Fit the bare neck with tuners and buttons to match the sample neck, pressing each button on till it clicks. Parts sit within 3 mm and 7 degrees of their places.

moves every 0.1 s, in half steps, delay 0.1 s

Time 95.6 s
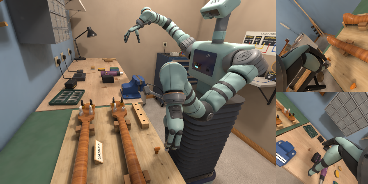C525 R493516501500600500403500474080t513490603i518589604m503590605e564480564 L525570324500600500501500600005t513471604i520454605m505455605e575575374

L452494585500556500500
L452498587502556500500e505508509
L452500589502556500500e504504498
L452500587502556500500
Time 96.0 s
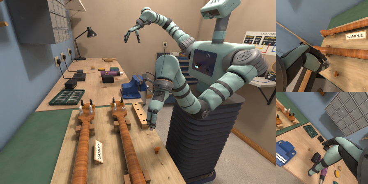C525 R493516501500600500403500474080t513490603i518589604m503590605e564480564 L514569344500600499542500591005t513471604i520454605m505455605e575576377

L452500587502556500500
L450498587502558500500
L450498587502558502500e494484477
L452498587502556502500e493474457
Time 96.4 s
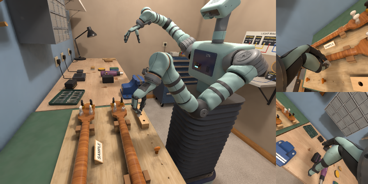C525 R493516501500600500403500474080t513490603i518589604m503590605e564480564 L504569361501600499573500568005t513471604i520454605m505455605e574576378

L454500586504554500500e486470466
L455500582504546500500
L457502578504534500500
L465508563502518500500
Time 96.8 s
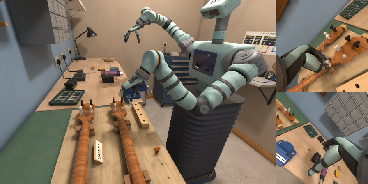C525 R493516501500600500403500474080t513490603i518589604m503590605e564480564 L493569380500600499594500535004t513471604i520454605m505455605e571570373

L475516544502506502500
L490520521
L500516504
L502508498
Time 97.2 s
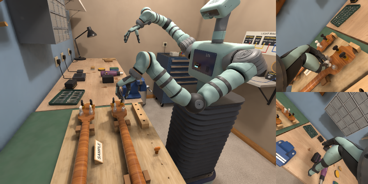C525 R493516502500600500403500474080t513490603i518589604m503590605e564480564 L487572391500600499596500527004t513471604i520454605m505455605e569568376

hold
hold
hold
hold
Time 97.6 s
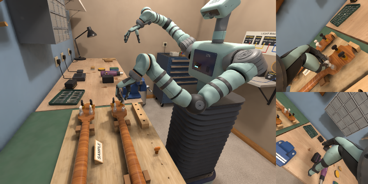C525 R493516501500600500403500474080t513490603i518589604m503590605e564480564 L487574391500600500596500527004t513471604i520454605m505455605e569569376

hold
hold
hold
L505504494
L505512490
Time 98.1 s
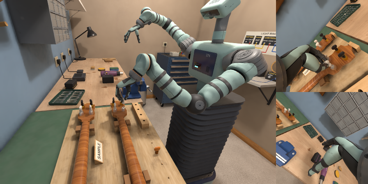C525 R493516501500600500403500474080t513490603i518589604m503590605e564480564 L487574390500600500596500527004t513471604i520454605m505455605e570569376

L503512492
L502510496
L502506498
L502504498
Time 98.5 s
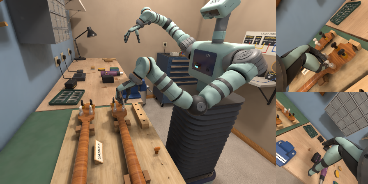C525 R493516501500600500403500474080t513490603i518589604m503590605e564480564 L487577389500600500596500527004t513471604i520454605m505455605e571570375

L502502500
L502502500
L502500498
hold
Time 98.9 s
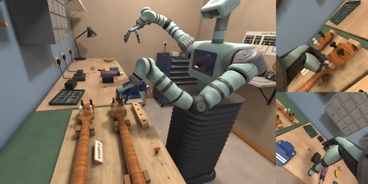C525 R493516501500600500403500474080t513490603i518589604m503590605e564480564 L487578389500600500596500527004t513471604i520454605m505455605e571571375

hold
hold
L500500500t501485495i498507498m500508496
L498504500t502477490i497512495m499512493
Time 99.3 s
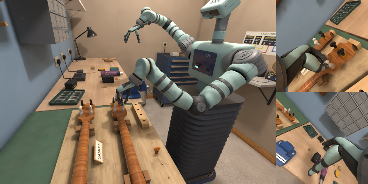C525 R493516501500600500403500474080t513490603i518589604m503590605e564480564 L486578389500600500596500527004t513471604i520454605m505455605e571570375

L498508498t503475488i497513494m499512492
L498510496t503474488i498514494m498512493
L498516496
L496522496
